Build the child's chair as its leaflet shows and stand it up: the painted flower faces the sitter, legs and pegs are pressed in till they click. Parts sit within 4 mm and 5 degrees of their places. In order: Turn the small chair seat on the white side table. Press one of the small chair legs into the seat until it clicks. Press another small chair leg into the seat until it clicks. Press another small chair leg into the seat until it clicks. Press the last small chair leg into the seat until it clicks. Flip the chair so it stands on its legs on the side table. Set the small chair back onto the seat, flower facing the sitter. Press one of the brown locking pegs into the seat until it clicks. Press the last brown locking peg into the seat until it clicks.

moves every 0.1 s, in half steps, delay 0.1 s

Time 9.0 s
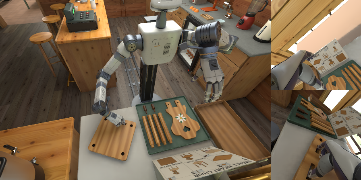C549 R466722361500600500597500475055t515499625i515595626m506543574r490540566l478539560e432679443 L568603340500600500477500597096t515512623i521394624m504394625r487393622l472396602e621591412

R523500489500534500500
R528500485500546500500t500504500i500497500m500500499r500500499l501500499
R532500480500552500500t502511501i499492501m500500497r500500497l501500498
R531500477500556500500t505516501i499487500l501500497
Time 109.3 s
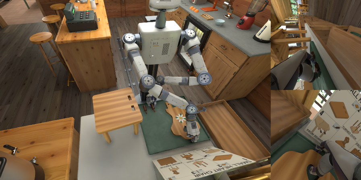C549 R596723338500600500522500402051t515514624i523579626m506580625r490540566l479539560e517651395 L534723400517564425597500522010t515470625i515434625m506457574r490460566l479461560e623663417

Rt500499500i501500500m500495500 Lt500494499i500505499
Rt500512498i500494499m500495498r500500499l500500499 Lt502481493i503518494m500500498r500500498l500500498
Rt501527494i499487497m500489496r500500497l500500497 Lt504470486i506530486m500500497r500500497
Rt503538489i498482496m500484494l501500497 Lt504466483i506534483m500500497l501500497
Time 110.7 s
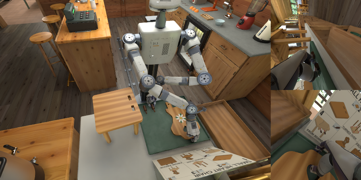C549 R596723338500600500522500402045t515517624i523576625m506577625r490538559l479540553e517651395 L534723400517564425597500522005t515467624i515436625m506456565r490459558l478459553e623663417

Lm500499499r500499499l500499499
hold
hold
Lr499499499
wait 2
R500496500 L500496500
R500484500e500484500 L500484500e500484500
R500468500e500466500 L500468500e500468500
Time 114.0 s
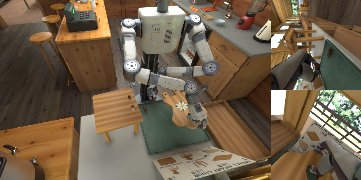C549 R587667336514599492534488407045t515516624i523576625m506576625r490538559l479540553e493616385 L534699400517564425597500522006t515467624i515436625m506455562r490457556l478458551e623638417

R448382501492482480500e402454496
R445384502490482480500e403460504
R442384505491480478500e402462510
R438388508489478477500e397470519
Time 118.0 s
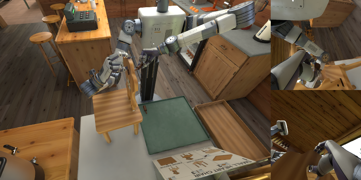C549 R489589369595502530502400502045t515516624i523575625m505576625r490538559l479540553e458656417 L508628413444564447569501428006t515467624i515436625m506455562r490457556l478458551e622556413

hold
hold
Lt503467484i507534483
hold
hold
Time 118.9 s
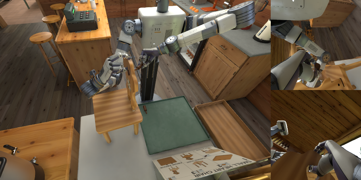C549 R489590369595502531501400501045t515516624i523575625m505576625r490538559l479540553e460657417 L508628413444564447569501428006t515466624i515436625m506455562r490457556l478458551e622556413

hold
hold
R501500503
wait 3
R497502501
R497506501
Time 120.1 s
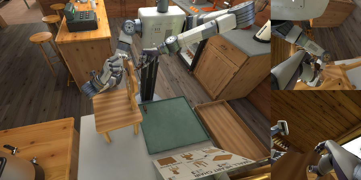C549 R489591370595501530501400501045t515516624i523575625m505576625r490538559l479540553e460658418 L508628413444564447569501428006t515466624i515436625m506455562r490457556l478458551e622556413

R500506500
hold
hold
hold
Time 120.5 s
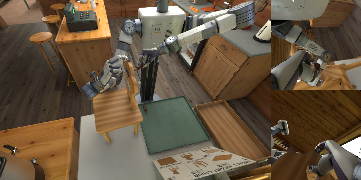C549 R489593370595501530501400501045t515516624i523575625m505576625r490538559l479540553e461658418 L508628413444564447569501428006t515466624i515436625m506455562r490457556l478458551e622556413

R502516501
R502532501
R500550500
R500552500
R500548500
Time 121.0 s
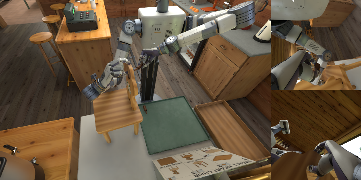C549 R489598370595502530501400501045t515516624i523575625m505576625r490538559l479540553e461660420 L508628413444564447569501428006t515466624i515436625m506455562r490457556l478458551e622556413

R500538500
R500528500499500502500
R500522500
R500514500
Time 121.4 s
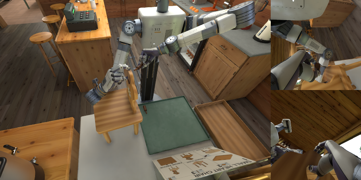C549 R489606369595502531501400501045t515516624i523575625m505576625r490538559l479540553e463662422 L508628413444564447569501428006t515466624i515436625m506455562r490457556l478458551e622556413

hold
hold
hold
Rt502528493i499485497m500487496 L503516490500506500500
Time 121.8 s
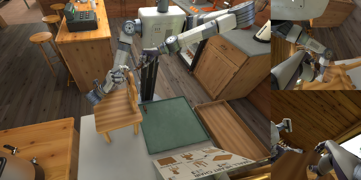C549 R489607369595502530501400501045t515517624i523576625m505576625r490538559l479540553e463662422 L508628413444564447569501428006t515466624i515436625m506455562r490457556l478458551e622556413

Rt500510499i500495499m500495499 L508534479500512500500
Rt500499500i500501500m500501500 L514560462500518500500
R500502500t500496500i500503500m500502500 L518578453500524500500
Rt500495500i500504500m500504500 L520592445500528500500
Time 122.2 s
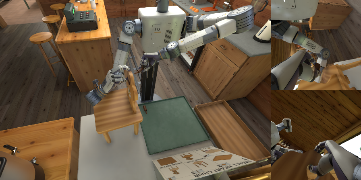C549 R489607369595502530501400501048t515515625i523579625m505579625r490538559l479540553e463662422 L509635409440564452563501422006t515466624i515436625m506455562r490457556l478458551e622560411

R498500499t500488499i500511500m500511500r500501503l500500502 L521598443500530500500
R498498499t500492500m501511500l500501504 L521598443500528500500
Rt500496500i500504500m501505500r500502506l500500504 L521598443500528500500
R495498497m501499500l500500503 L520598441498528499500
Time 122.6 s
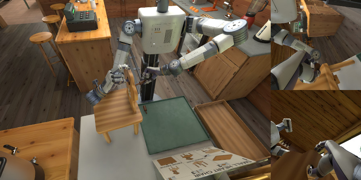C549 R489607369595502530502400501068t515506624i523589626m506589625r490539561l478540555e462662422 L513653399432564464548501412006t515466624i515436625m506455562r490457556l478458551e622573406

R485498495i501497500m500497500 L517598442498530499500e474590481
R455502487503502504500t500501500l500500502e469482496 L509590444500528500500e476602486
R429506481507508508500r500500501e447474499 L499578448501524498500e474604489
R417514484516516521500 L482550460501514498500e468580493
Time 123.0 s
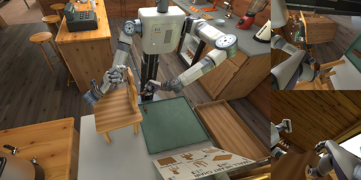C549 R484607368595503530503400500065t515507624i524586625m506587625r490540565l478540558e461661421 L516671388426563477530501405006t514466624i515436625m506455562r490457556l478458551e618590402

R422526491526526533500 L466524474e470552497
R428532496533532543500l501499501 L460504487
R432534498533534545500 L466498492498500499500
R433536496533532545500 L479498497
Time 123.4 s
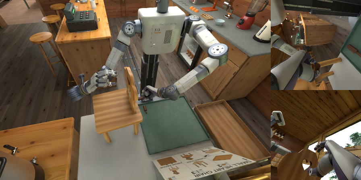C549 R470613365597520516523404482065t515507624i524586625m506587625r490540566l479539559e446657427 L510675384426564481526501403006t514466624i515436625m506455562r490457556l478458551e612601401

R436538495534532544500 L493500496t505467484
R436540493534534544500
R436540493533534545500
R435542493533534545500
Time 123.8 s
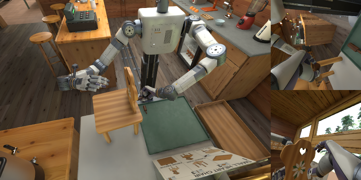C549 R457621363589545503541421455065t515507624i524586625m506587625r490540566l479539560e431652438 L508675383426564481526501403006t515466624i515436625m506455562r490457556l478458551e610602401

R435542493533532545500e442446550
R437546492534534544500
R438546490533534545500
R438550490533534545500
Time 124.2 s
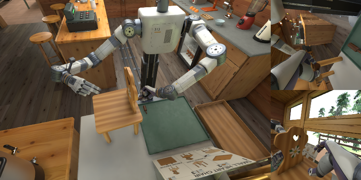C549 R444630362573568498548447430065t515507624i524586625m506587625r490540566l479539560e420643447 L508675383426564480526500403006t515466624i515436625m506455562r490457556l478458551e610601401

R438548490533532545500
R438550490534532544500
R438554490534532544500
R443566490531530542500
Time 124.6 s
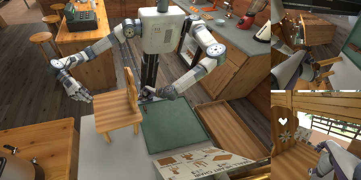C549 R432640360551586503543478412065t515507624i524586625m506587625r490540566l479539560e413633453 L508675383426564481526501403006t515466624i515436625m506455562r490457556l478458551e609602401

R450576489526526537500
R468574493516518526500
R484560497507510512500
R496538500
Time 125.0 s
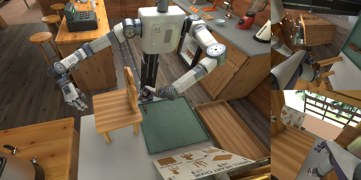C549 R423653358533594510531499405065t515507624i524586625m506587625r490540566l479539560e410627454 L508675383426564480526500403006t515466624i515436625m506455562r490457556l478458551e609601401

hold
hold
hold
hold
Rt505503501i500503500
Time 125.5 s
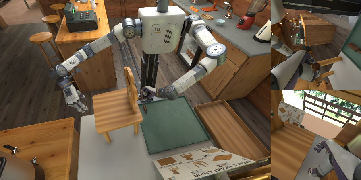C549 R423657359532594510530499405065t515507624i524586625m506587625r490540566l479539560e410629455 L509675383426564480526500403006t515466624i515436625m506455562r490457556l478458551e609601401

Rt529518499i501515498m500510501r500499504l500500501
Rt551542487i502539487m500533498r498509534l499500514
Rt551564469i502547478m499554486r493550554l493521540
Rt522574455i501536479m498550481r492595534l483563538
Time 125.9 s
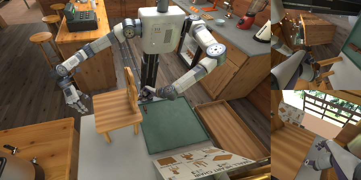C549 R423657359532594510530499405063t555532620i526612620m506608626r490540586l479538567e410629455 L508675383426564480526500403006t515466624i515436625m506455562r490457556l478458551e609601401

Rt492560460m498530483r494597499l481579514
Rt483535476i500507493m499513489l485560491
Rt490513491i500497503m500503497r500520484l495521490
Rt499497504i498461518m500476514r500497502l498504496
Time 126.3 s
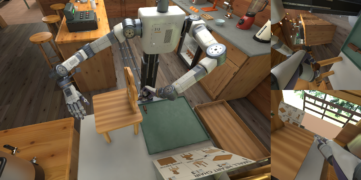C549 R423657359532594510530499405028t561601576i526639601m504649606r482642601l460615593e410629455 L508675383426564480526500403006t515466624i515436625m506455562r490457556l478458551e609601401

Rt497483516i496416504m500420514r503446521l502482510
Rt486472523i495410463m501394475r506402498l512440506
Rt476469521i496443445m501419446r507406457l518423475
Rr500446441l514443453
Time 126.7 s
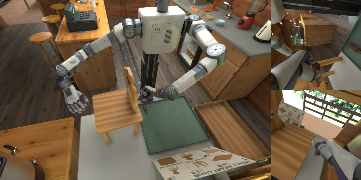C549 R423657359532594510530499405000t552582594i521546592m505553606r493567615l467576604e410629455 L508675383426564480526500403006t515466624i515436625m506455562r490457556l478458551e609601401

Rt487489505r500487461l508480458
Rt496497501i500501496m500500493r502500485l504499483
Rt498499500m500501494r501501494l501501495
R503512499r500501496l501500497e497496501 L496500498
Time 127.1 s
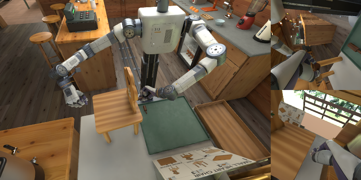C549 R423657359532594510530499405000t535567602i521542565m505539568r490537561l478537558e410629455 L508675383426564480526500403006t515466624i515436625m506455562r490457556l478458551e609601401

R504532500t502499499i500500499e502504505 L491502496
R507560504t500499499e508520506 L487502496
R509588504 L485502495
R513602506t498500500 L485502495
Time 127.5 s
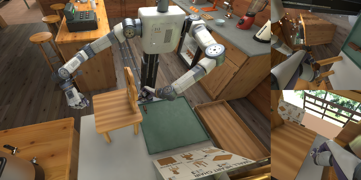C549 R424664359532594510531500405000t536565601i521542564m505540564r490538559l478537555e411630455 L507676383426564481526501403006t515466624i515436625m506455562r490457556l478458551e608602401

R515604505 L485500495
R519584507 L488500497
R523552507
R521520508
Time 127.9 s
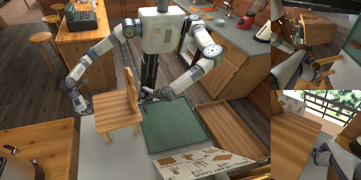C549 R426681360533594510530499405000t535565602i521542563m505540564r490538559l478537555e415638457 L504676382426564481526501403006t515466624i515436625m506455562r490457556l478458551e605603401

R513504504
hold
hold
L493500496
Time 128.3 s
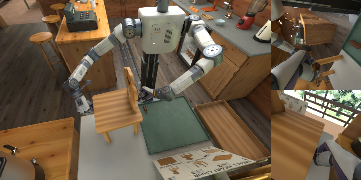C549 R429683361532594510530499405000t534565602i521542563m505540564r490538559l478537555e416640459 L504676382426564480526501403006t515466624i515436625m506455562r490457556l478458551e605603401

L485500495e488512501
L480500495e490520502
L484500497
L488500497
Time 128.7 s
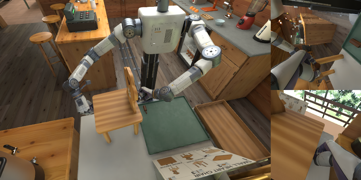C549 R429683361532594510530499405000t534565602i521542563m505540564r490538559l478537555e416639459 L502676381426564481526501403006t516466624i515436625m506455562r490457556l478458551e604604401

hold
L496500498
hold
hold
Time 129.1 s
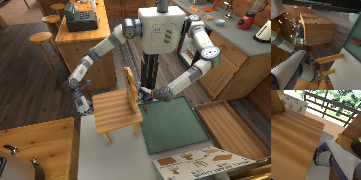C549 R429683361532594510530499405000t534565602i521542563m505540564r490538559l478537555e416640459 L501676381426564481526500403006t516466624i515436625m506455562r490457556l478458551e603605401

Lt502483494i503518494
Lt501500500i500501500
Lt500502500i500498500
Lt500504500i500496500
Lt500504500i500496500
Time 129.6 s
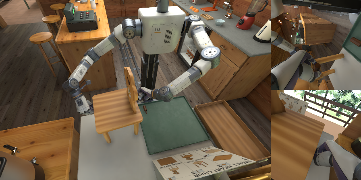C549 R429683361532594510530499405000t534565602i521542563m505540564r490538559l478537555e416640459 L501676381426564481526500403009t516469624i515434625m506455562r490457556l478458551e603605401

hold
Lt500504500i500499500m500501503r500501502l500501502
Lt499503500i500501500m500501506r500501504l500501503
L504500502i500501500m500500507r501503505l501502505
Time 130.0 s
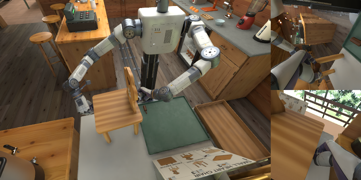C549 R429683361532594510530499405000t534565602i521542563m505540564r490538559l478537555e416640459 L501676381426564480526500403015t516473624i515431625m506456564r490458557l478458552e603605401

L510500503m500500506r500501506l501501503
L520500505m500500505l501502504
L530500508m500501504r500500504
R502500501 L531500510m500500502l501501503
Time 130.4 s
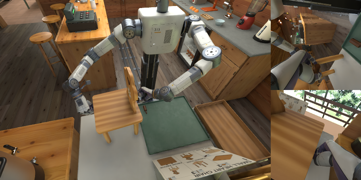C549 R429683361533594510530499405000t534565602i521542563m505540564r490538559l478537555e416640459 L503676381426564480526500403016t515475624i515431625m507457572r490460563l479461557e605605401

L525500508m500500502r500500502l500500502
L515500505
L508500502r500500501
hold
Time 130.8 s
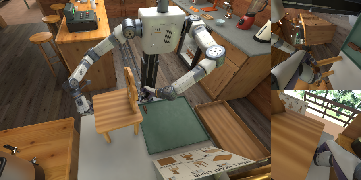C549 R429683361532594510530499405000t534565602i521542563m505540564r490538559l478537555e416640459 L508676383426564480526500403015t515475624i515431625m507457574r490460566l478461559e610604401

hold
hold
L502500501499500506500t500496500i500504500
L504502502497498512500
L506504501494496522500t500496500i500505500
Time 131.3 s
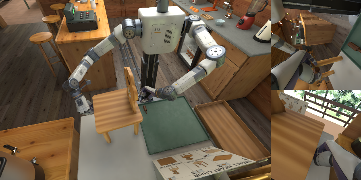C549 R429683361533594510530499405000t534565602i521542563m505540564r490538559l478537555e416640459 L508676383424562480526501403013t515473624i515433625m507457574r490460566l478461559e610605401

R503500499 L508504502491496527500t500496500i500505500
L507504504491496531500t500496500
R502500501 L507504504490496529500i501505500
R502500501 L505504503491496527500t500496500i501505500
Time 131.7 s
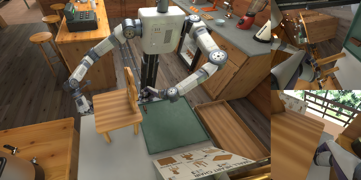C549 R429683361533594510530499405000t534565602i521542563m505540564r490538559l478537555e416640459 L509676383416548475528500404006t515468624i515438625m507457574r490460566l478461559e617613404

L505504503493496523500t500496500i501505500
R504500502 L504502502497498516500i500505500
L502500501497498510500t499496500i500505500
L496500498t499496500i500505500
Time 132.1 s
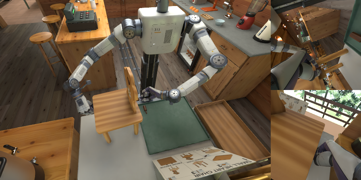C549 R429683361533594510530499405000t534565602i521542563m505540564r490538559l478537555e416640459 L509676383411535472530500405000t515464624i516444626m507457574r490460566l478461559e622622408

L492500498499500502500t500496500i501504500
R504500502 L487500496t500496500
R506500501 L484500497t500496500
R508500502 L480500495t501495499i501507498
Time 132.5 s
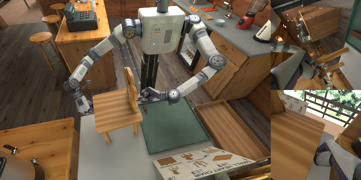C549 R429683361533594510530499405000t534565602i521542563m505540564r490538559l478537555e416640459 L508676383410534472530500405000t515461625i517448626m507457574r490460566l478461559e621623408

R510500503t501500500 L478498491t501489496i501512496m500500497r500500497l501500498
R510500503 L473498491t502482493i503519492
R510500503 L471498490t502481492m500500497r500500497l501499497
R512500503t503501499 L475500492m500500497r500500497l501500497
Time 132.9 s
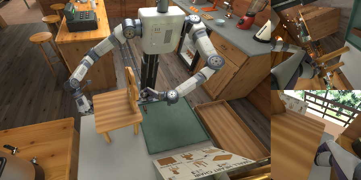C549 R430683361533594510530499405000t533565602i521542563m505540564r490538559l478537555e416640459 L505676382410534472530500405000t514461625i517451625m507457571r490460564l479461558e619623408

R513500504501500503500 L479500492m500500497r500500497
R515500505t504501499 L478498494m500500497r500500497l500500498
L477498493m500500497r500500497l500500498
Lm500500497l500500498
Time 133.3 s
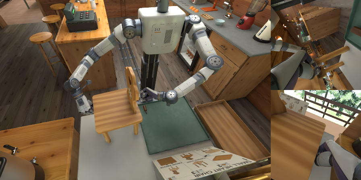C549 R430683361533594510531500405000t532565602i520542563m505540564r490538559l478537555e416640459 L504676382410535472530500405000t514461625i517452624m507457568r490460560l479461555e617624408

R516500503 Lm500500497r500499497l500499498
Rt505502498 L478498494m500500497l500499498
Rt506502498 Lm500499498
Lm500499498r499499499l500499499
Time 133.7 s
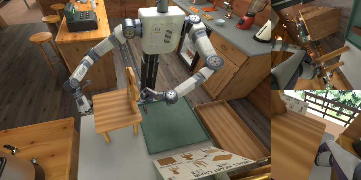C549 R430683361534594511531500405000t531565603i520542563m505540564r490538559l478537555e416640459 L504676382410535472530500405000t514462625i517453624m507456564r490459557l479460552e617624408

R513500502 L482498496m500499499
R509500500t507502497 L492498498m500499499r500499499l500499499
R503500499499500502500 L502500501r500498499
R497500496t507503497 L512500503
R495498497 L518500504
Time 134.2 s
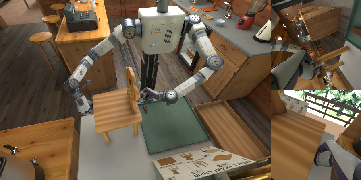C549 R430683361534593511531500405000t535565602i521542563m505540564r490538559l478537555e416640459 L504676382410534472530500405000t514462625i517453624m507455563r490458556l478459551e618624408

R495496497t503502498 L520500505t502483494i502513494
Rt502501498 Lt502489497i501506498m500500501
L507500504t502487496i501509496m500501502r500501502l501500501
Rt501500499 Lt502482493i500515493r500500501
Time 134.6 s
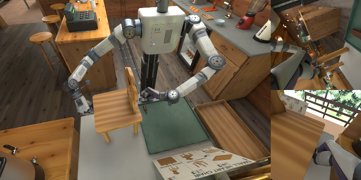C549 R429683361534594510531499405000t538567600i521542563m505540564r490538559l478537555e416640458 L507676382410534471530500405000t514460624i520451625m507455563r490457556l478458551e621624408

Rt499500500 Lt502492498i500505498r500500501
R502498501t499499501 Lt502493498i500502499m500500503r500501503l500501503
Lt503484495i501512495m500500501r500501501l500501501
Rt499499501 Lt502494498i501505498m500499498r500499498l500500499
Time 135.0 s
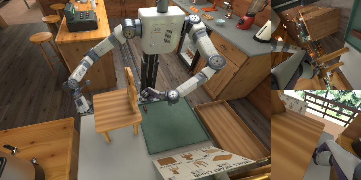C549 R429683361533594510531499405000t538567600i521542563m505540564r490538559l478537555e416640458 L507676383410534472530500405000t514460624i517450625m507456565r490458558l479459552e621624408

Rt499499501 Lt502496499i501504499m500500499r500499499l500500499
Rt498499501 L502500501m500500501r500500501l500500501
Rt498499501 Li500504499m500501503
R500500500t498499501 Lt501496498r500501502l501500502
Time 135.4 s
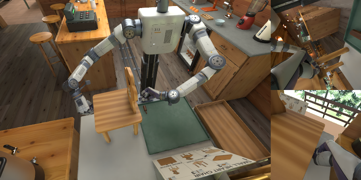C549 R429683361533594510531499405000t536566601i521542563m505540564r490538559l478537555e416640458 L507676383410534472530500405000t514459624i517449626m507456565r490458558l478459552e621624408

Lm500500502
Li501503499
Lr500500501
hold
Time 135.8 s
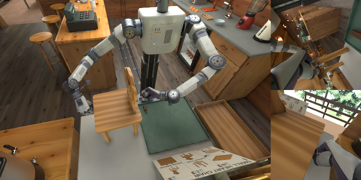C549 R429683361533594510531500405000t535565602i521542563m505540564r490538559l478537555e416640458 L508676383410534472530500405000t514460624i517449625m507456568r490458560l479459554e621624409

L504500500t501496498i500501499
L521504508503496499500t501503499i499494501m500501502r500501502l500500501
L538512518504490497500t501514500i498479502m500501505r500502503l500501504
L541532529506472496500t501520500i498474501m500500506r500502504
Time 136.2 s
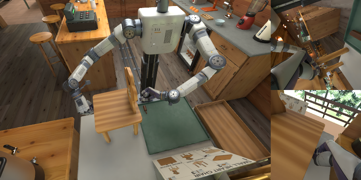C549 R429683361533594510531499405000t535565602i521542563m505540564r490538559l478537555e416640458 L509676383411534471531500405000t513462624i518451625m507456568r490459561l479459555e622624409

L534546535509458495500i498478500l500501504
L523556536512446495500t500509500i499489499r500500502l500500502
L515554534512444493500i499497499l500500501
L509554531512444493500i500500499r500499501
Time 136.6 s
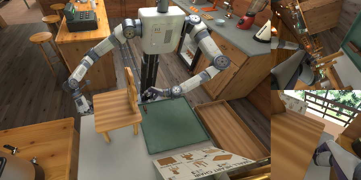C549 R429683361533594510531499405000t534565602i521542563m505540564r490538559l478537555e416640458 L516684388421539453552504415025t514481624i515425626m507456574r490461565l479461559e633629416

L508550529512444493500
L506548528512444493500i500501500
L504544524512444493500t501499500
L498540521512444493500
